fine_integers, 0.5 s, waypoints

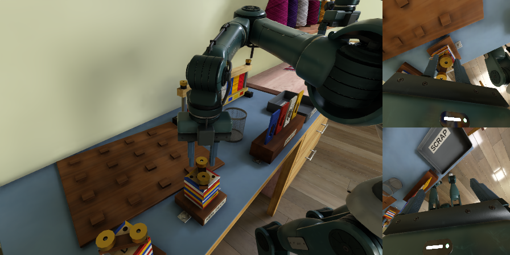R 400 -116 302, 0 0 -100, 0 -100 0, 110. L 137 474 121, 0 0 -100, -24 -97 0, 38. Base. Camera -196 607 439, 81 -25 -53, -29 -96 2
40014,-11620,30154,-31408,28,-10,11000,13707,47369,12053,-31169,3803,-5,3791,0,0,0

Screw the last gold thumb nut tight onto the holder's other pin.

40020,-11628,30150,-31407,28,-8,11000,13826,47368,16718,-31168,3652,5,3791,-3,7,0
